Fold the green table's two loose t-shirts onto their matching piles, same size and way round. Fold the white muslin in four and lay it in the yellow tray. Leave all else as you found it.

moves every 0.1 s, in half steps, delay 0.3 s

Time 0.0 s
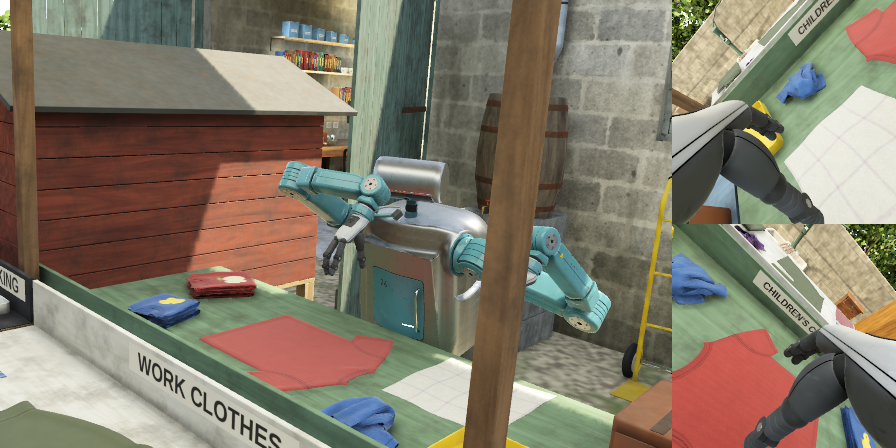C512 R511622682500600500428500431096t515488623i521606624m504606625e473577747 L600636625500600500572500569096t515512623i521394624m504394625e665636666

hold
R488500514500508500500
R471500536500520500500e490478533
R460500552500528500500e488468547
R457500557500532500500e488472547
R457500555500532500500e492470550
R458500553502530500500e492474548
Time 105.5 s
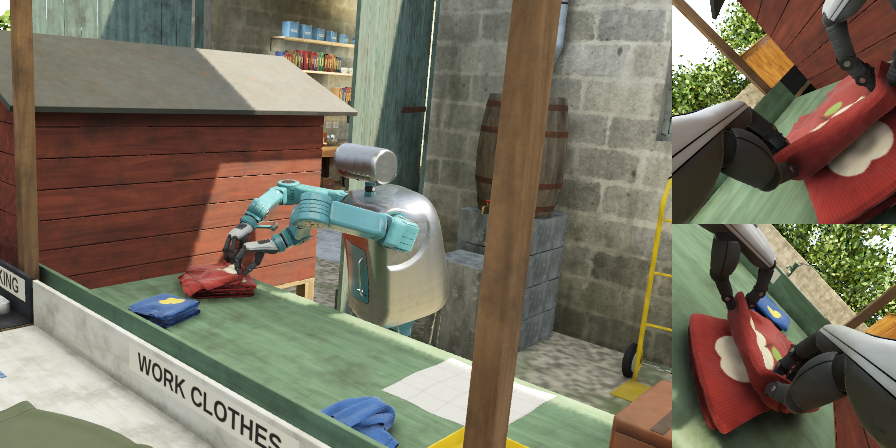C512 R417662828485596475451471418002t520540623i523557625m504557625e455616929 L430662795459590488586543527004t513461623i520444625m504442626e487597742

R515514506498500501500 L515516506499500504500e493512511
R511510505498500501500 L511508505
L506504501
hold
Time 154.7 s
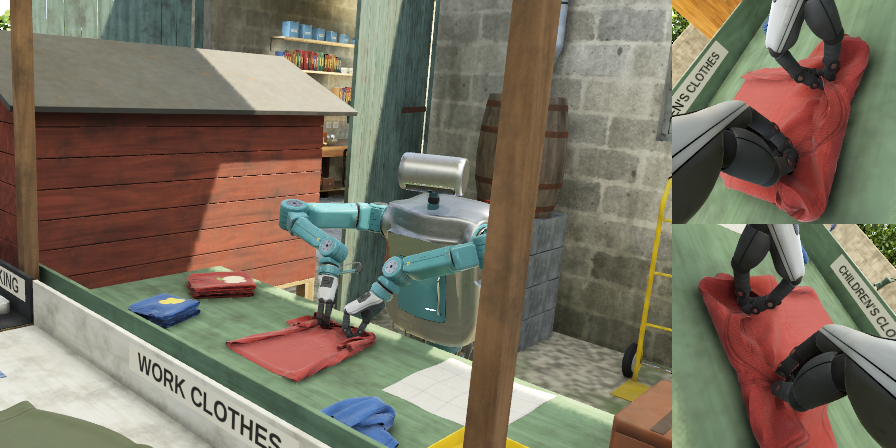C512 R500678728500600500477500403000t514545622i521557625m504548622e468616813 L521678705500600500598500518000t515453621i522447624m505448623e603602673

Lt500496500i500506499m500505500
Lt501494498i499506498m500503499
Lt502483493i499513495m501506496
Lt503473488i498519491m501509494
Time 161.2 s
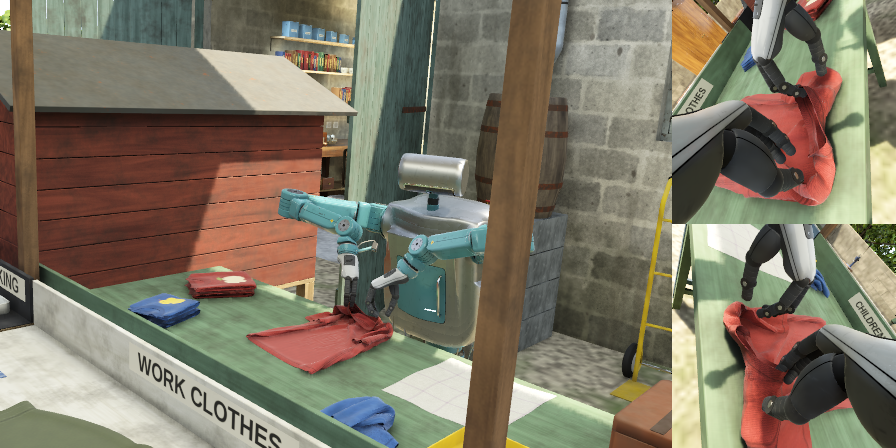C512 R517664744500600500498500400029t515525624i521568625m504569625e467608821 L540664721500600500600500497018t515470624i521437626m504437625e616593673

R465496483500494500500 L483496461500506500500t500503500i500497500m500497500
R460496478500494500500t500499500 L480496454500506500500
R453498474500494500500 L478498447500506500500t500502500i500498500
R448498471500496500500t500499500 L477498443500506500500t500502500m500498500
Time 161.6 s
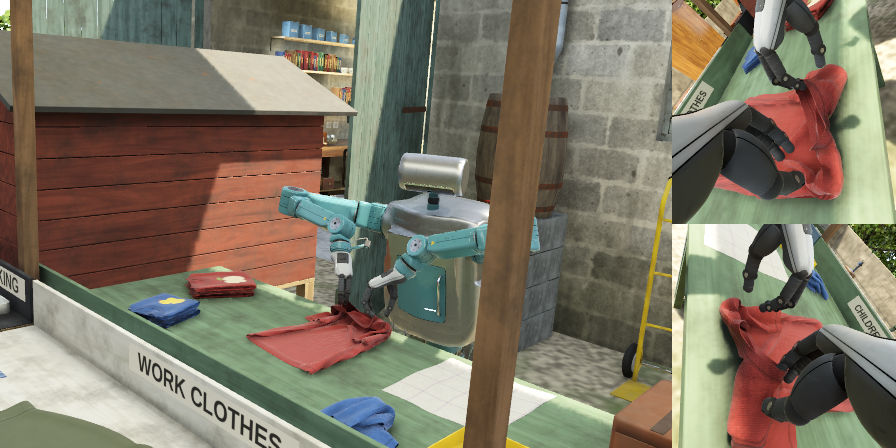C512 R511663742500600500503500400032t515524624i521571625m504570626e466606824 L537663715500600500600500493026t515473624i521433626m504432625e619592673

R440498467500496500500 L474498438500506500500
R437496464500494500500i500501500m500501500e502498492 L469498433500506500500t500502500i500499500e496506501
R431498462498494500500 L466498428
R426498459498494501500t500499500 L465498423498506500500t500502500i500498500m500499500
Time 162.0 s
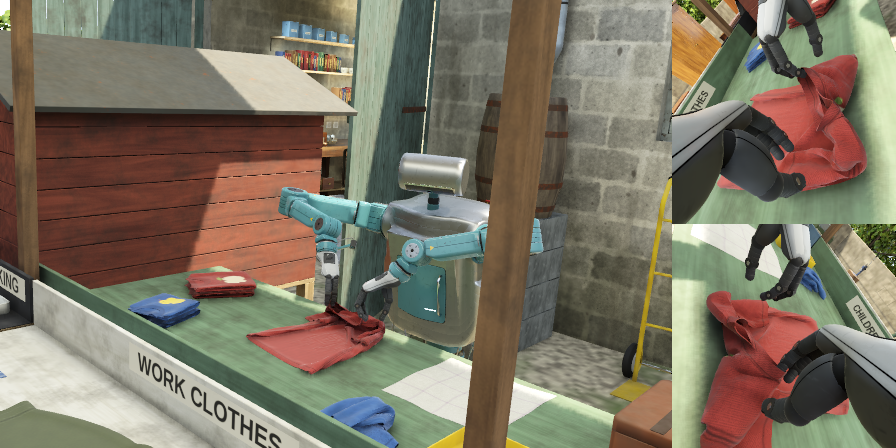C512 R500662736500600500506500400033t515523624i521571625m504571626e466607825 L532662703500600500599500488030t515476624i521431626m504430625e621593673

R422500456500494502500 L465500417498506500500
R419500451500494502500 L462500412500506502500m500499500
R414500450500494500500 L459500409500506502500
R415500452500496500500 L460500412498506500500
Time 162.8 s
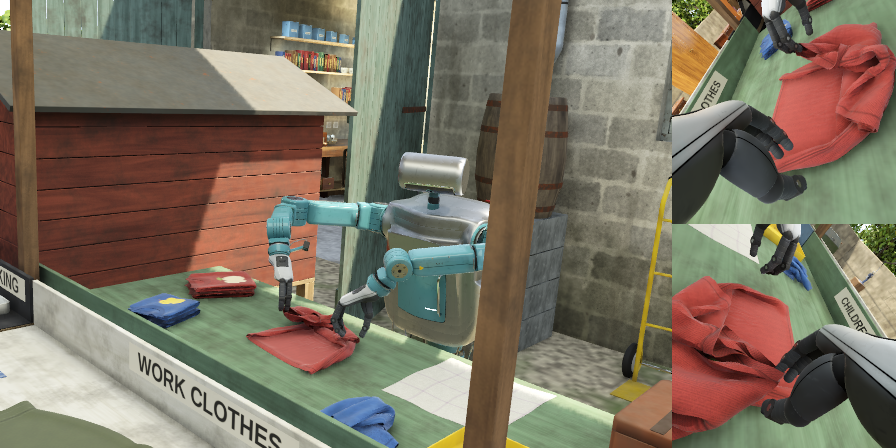C512 R468662717501600500515500401035t515522624i521572625m504572626e468612813 L516662669501600501598500480034t515478624i521428626m504428625e611604671

hold
hold
hold
hold
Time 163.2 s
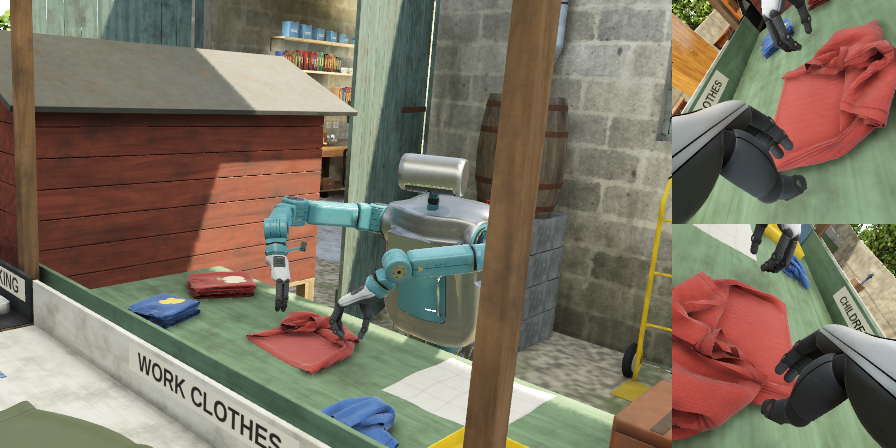C512 R467662717500600500515500401035t515522624i521572625m504572626e468612812 L516662668500600500598500480034t515478624i521428626m504428625e610604671

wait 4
B504500500
B515502499
B530504498
B542506498
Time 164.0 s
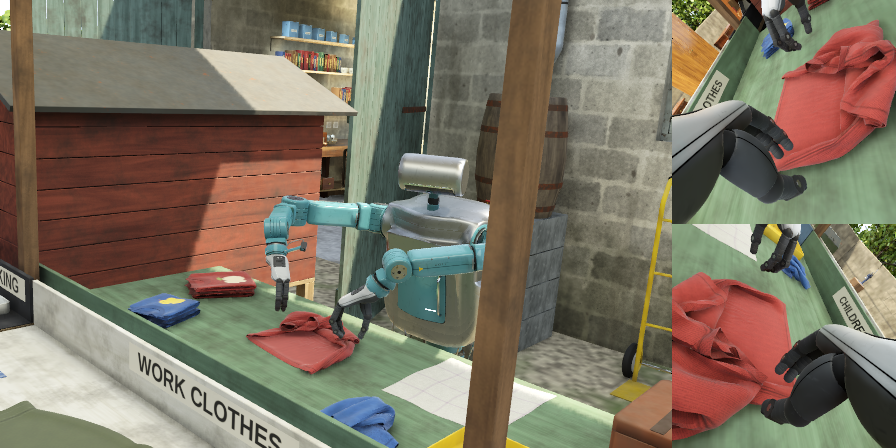C512 R467661717500600500515500401035t515522624i521572625m504572626e468612812 L516661668500600500598500480034t515478624i521428626m504428625e610604671

B547506498
B542506498
B529504499
B513502500
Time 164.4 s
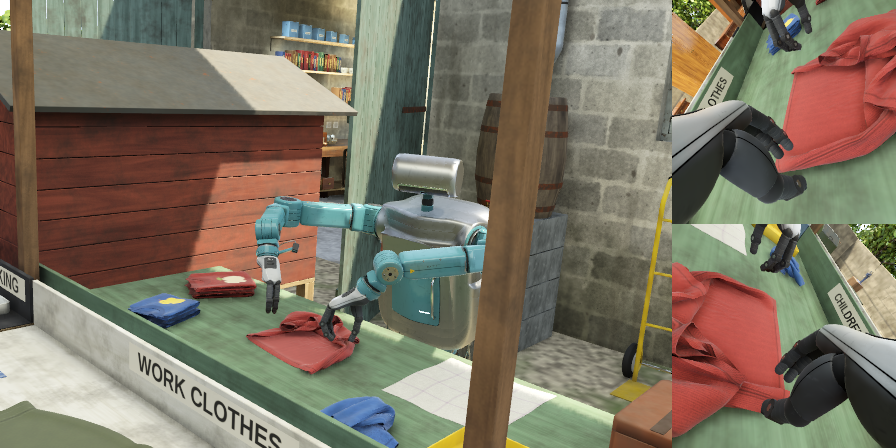C512 R459661709500600500514500401035t515522624i521572625m504572626e461612803 L508661660500600500598500480034t515478624i521428626m504428625e602604662

hold
hold
hold
hold
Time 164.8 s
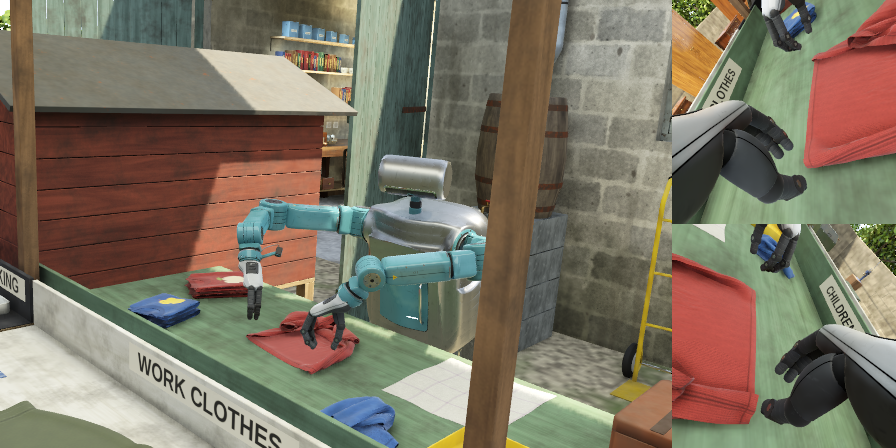C512 R450662698500600500514500401035t515522624i521572625m504572626e452612792 L499662648500600500598500479034t515478624i521428626m504428625e593604651

hold
hold
R501524506498494500500 L493524504500506502500
R501546513496488499500 L486546507501512502500
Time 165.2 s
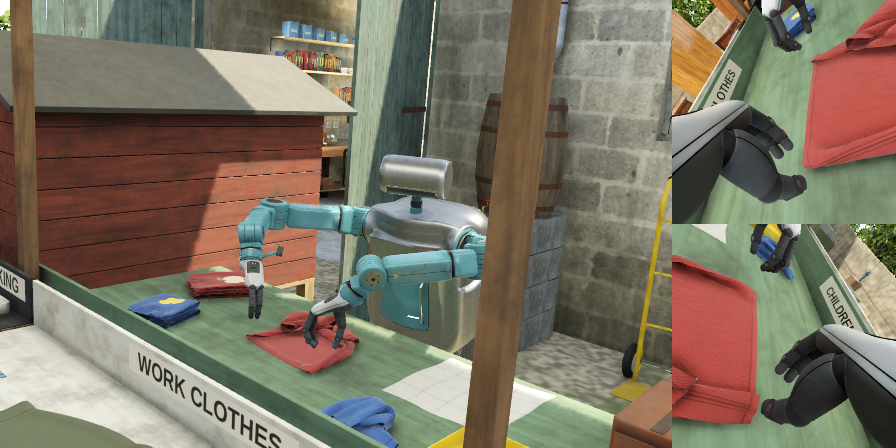C512 R451661698500600500514500401035t515522624i521572625m504572626e452612793 L500661649500600500598500479034t515478624i521428626m504428625e593604652

R500554516496486499500 L484554508501514502500
R501546515496486499500 L486546507501512504500
R501540513497486497500 L488540505501512504500
R500536510495486497500 L490536506501514504500
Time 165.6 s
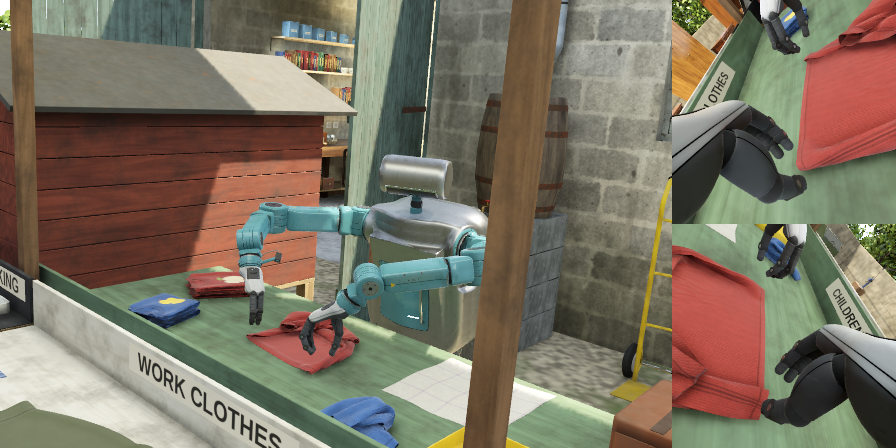C512 R451668700500600498520498402035t515522624i521572625m504572626e452616794 L498668650499600501597501474034t515478624i521428626m504428625e591608651

R500530508494486499500 L491530504501514504500
R500524508496486499500 L493524502501514504500
R501516504496484499500 L495514503501512504500
R500510502496486499500 L498510501501512502500
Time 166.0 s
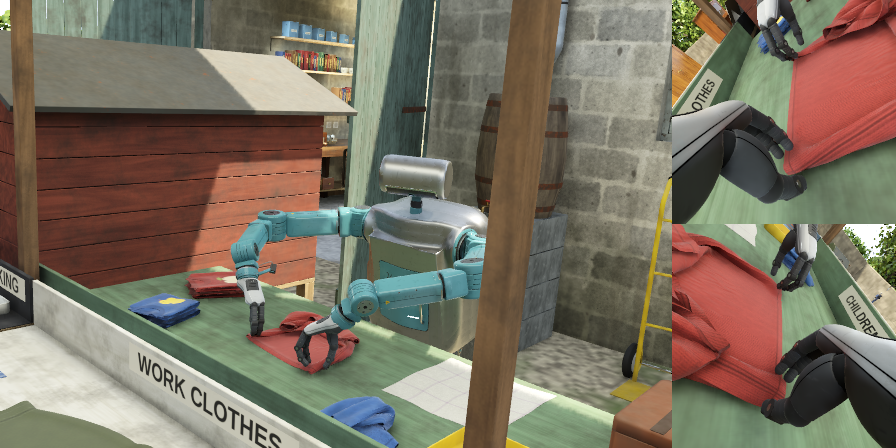C512 R451676703502600495530494405035t515522624i521572625m504572626e451623797 L495676652496600502593504464034t515478624i521428626m504428625e588616651

R500504502496492499500
Rm500499500 Lt500498500i500502500m500502500
Rt500504499i500497499m500498499 L500504500502500500500t500496500i500503500
Rt501508499i500494499m500497499 L500504500501500502500t501492499i499506499m501503499
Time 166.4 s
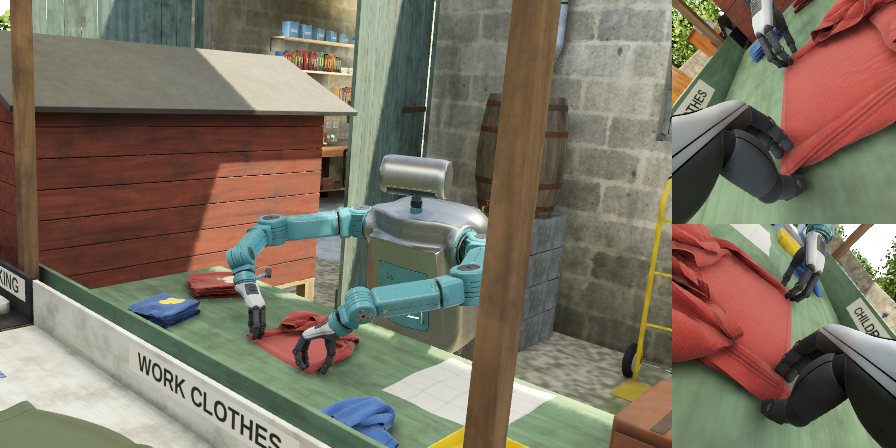C512 R451679703503600492540491409034t515522624i521572625m504572626e452627797 L494679652494600503590507456035t515478624i521428626m504428625e586620652

R500504498499500498500t501514497i499491498m500495498 Lt501486497i499509498m501504499
Rt502521494i499488497m500493498 L498504501501500502500t501487497i499508498m500504499
R501502496496500499500t502522493i499486496m500492498 L498502501501500502500t501486496i500509497m500506498
Rt501514495m500494499 L498500501501500502500t501489497i500508498m500506499
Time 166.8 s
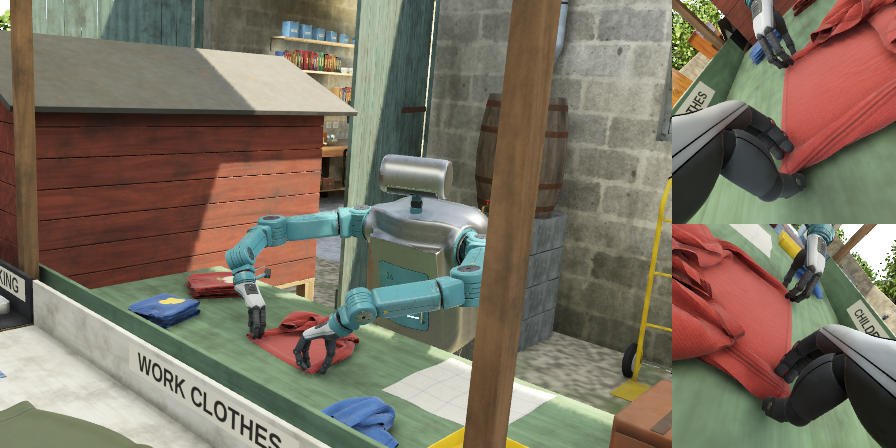C512 R451679704504600491540491409027t515527624i521568625m504569625e452627797 L494679652493600504589508456027t515474624i521433625m504431625e586621652

R503500497498500500500t501507499i500494499m500495500 L498500501501500502500
R501502496499500498500t500505499 L496500501501500502500t500494499i500505499m500504500
R501502496497500497500m500497500 L496500501501500504500i500505499m500503500
R503500497t500504499m500497500 L495500503m500503500e498496500
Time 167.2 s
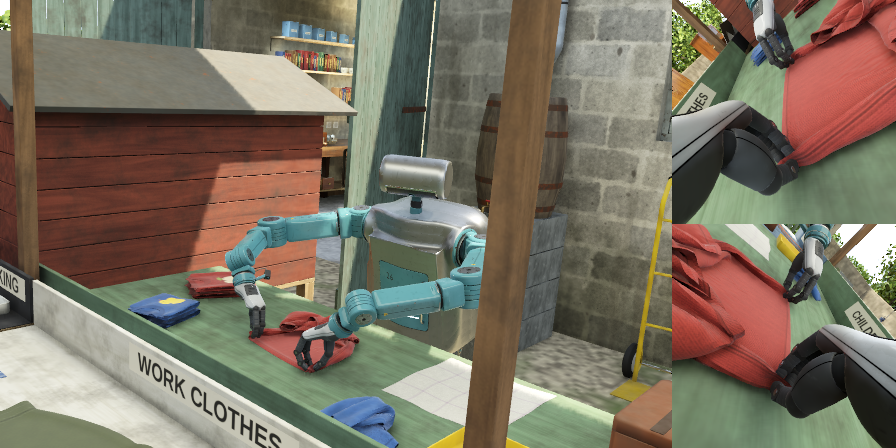C512 R451679703504599489540488409002t517543619i520558623m504561623e452628798 L493679653491600505589510456003t517458620i521443622m504438623e586622652

R503500495498500500500t500503500i500494499m500498500e500494500 L495500503501500502500i500506499m500503500
R501500494498500500500m500498500 L495500503501500502500t500495499
R501500496496500499500t500505499i500493499m500498500 L496502501501500502500m500502500
R503502497t500507497i500492497m500497499 L496502501t501492498i499507498m500503500
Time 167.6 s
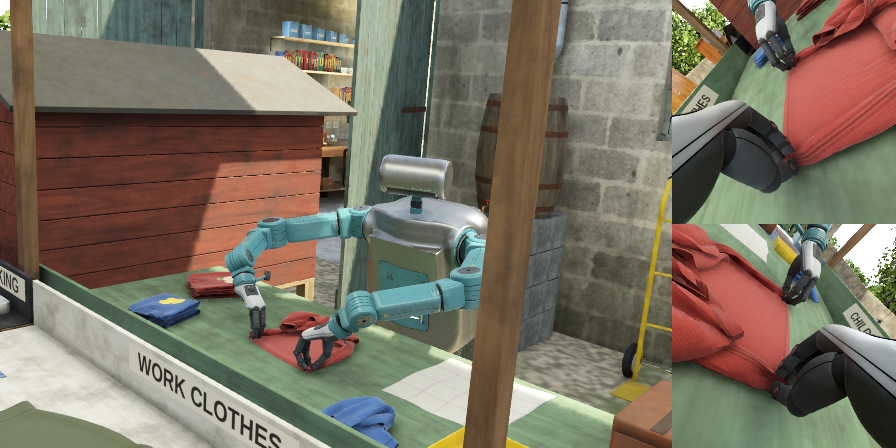C512 R452679702506599487540486409000t517543620i521558623m504558623e452629798 L492679653489599505589512456000t516458621i521443623m504441623e586622652

R503502497498500500500t500508497i500491497m500496499 L496502501501500502500
R501502496498500500500t500511496i499489496m500496499 L498500501t501489496i499510497m500503499
R501502496t501514494i499487495m500495498 L498500501501500502500t501488495i500511496m500504499
R500502498497500497500t501516493i499486494m500495498 Lt502484494i500513495m500505498
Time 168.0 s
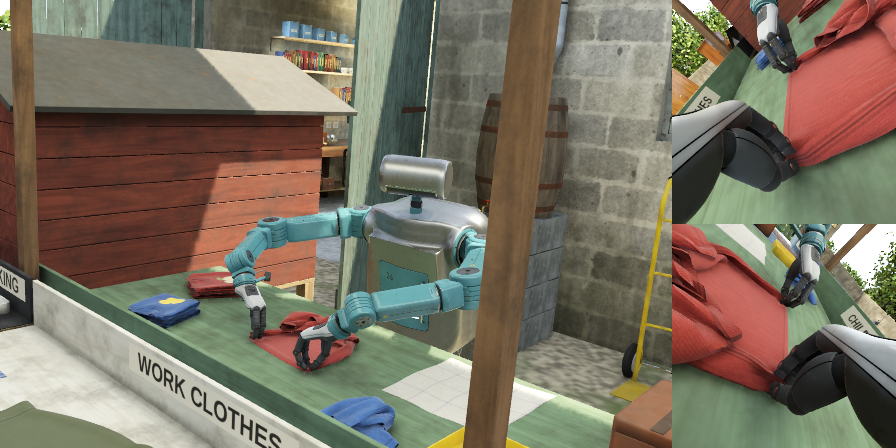C512 R452679701506599485540484410000t517543621i521557624m504557624e452629797 L491679654487599506589514456000t516458622i521444624m504444624e586622652

R500502498t502517493i499485494m501494498 L498502500501500502500t502482492i499515494m500505498
R500502500498500500500t501518492i499484494 L498502500501500504500t502481492i498516494m500505498
R500502498 L500502500t502481491i498516493
Rt502519492i499483493m500494497 Lt502480491i499517493m501506498
